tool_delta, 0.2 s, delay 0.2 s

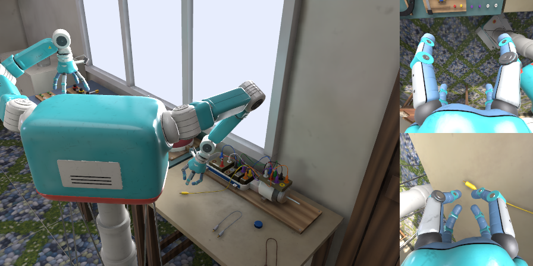R -33 959 1218, -39 92 1, 87 37 -33, 30, tips 0 -21 123, 21 0 123, 0 22 123, -22 0 123. L -557 572 1367, 0 100 1, 100 0 -5, 126, tips 0 73 123, 73 0 123, 0 -73 123, -73 0 123. Base. Camera 1046, 1 50 87, 100 -2 0

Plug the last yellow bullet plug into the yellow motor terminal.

R499491511523498437500t500500500i500500500m500500500r500500500 L500500500500500500500
